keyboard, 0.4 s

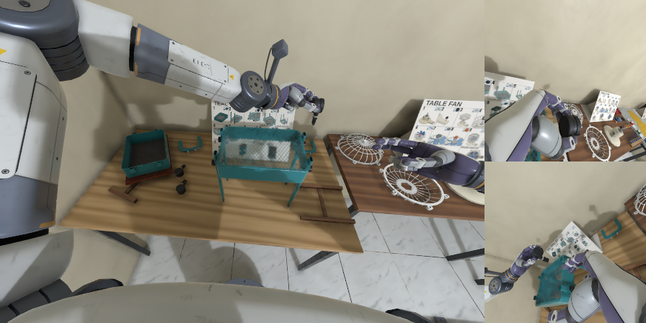R 359 277 268, -100 0 8, 8 34 94, 79, tips 15 0 124, 24 93 125, 6 94 126, -10 40 66, -22 39 60. L 209 247 431, 91 38 -18, -16 -8 -98, 34, tips 14 -22 124, 23 -70 125, 5 -72 125, -10 -43 56, -22 -42 51. Base. Head 5 49. Camera 677, 0 76 65, 100 0 0

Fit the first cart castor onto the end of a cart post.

L> a1 f28 w17 i7 q4 j4 x15
